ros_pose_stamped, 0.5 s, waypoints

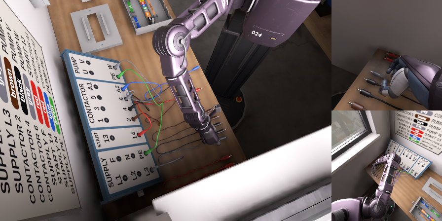R 460 -39 66, -45 27 -85, 76 62 -21, 10, tips 15 23 91, 14 56 92, 5 37 63, -8 34 56, -18 33 50. Base. Camera 750 -200 958, -33 -7 -94, -32 95 4
pose: {position: {x: 0.4599, y: -0.0390, z: 0.0658}, orientation: {x: -0.437, y: -0.856, z: -0.020, w: 0.274}}
gripper: {position: 0.0103}
thumb: {thumb_x: 0.0145, thumb_y: 0.0234, thumb_z: 0.0906}
index: {index_x: 0.0143, index_y: 0.0559, index_z: 0.0918}
middle: {middle_x: 0.0050, middle_y: 0.0368, middle_z: 0.0627}
ring: {ring_x: -0.0080, ring_y: 0.0339, ring_z: 0.0559}
little: {little_x: -0.0175, little_y: 0.0334, little_z: 0.0496}
base: {forward: 0.0000, left: 0.0000, turn_left: 0.000}

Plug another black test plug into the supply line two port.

pose: {position: {x: 0.4611, y: -0.0370, z: 0.0618}, orientation: {x: -0.450, y: -0.849, z: -0.014, w: 0.277}}
gripper: {position: 0.0104}
thumb: {thumb_x: 0.0148, thumb_y: 0.0231, thumb_z: 0.0908}
index: {index_x: 0.0144, index_y: 0.0559, index_z: 0.0914}
middle: {middle_x: 0.0050, middle_y: 0.0365, middle_z: 0.0625}
little: {little_x: -0.0171, little_y: 0.0335, little_z: 0.0490}
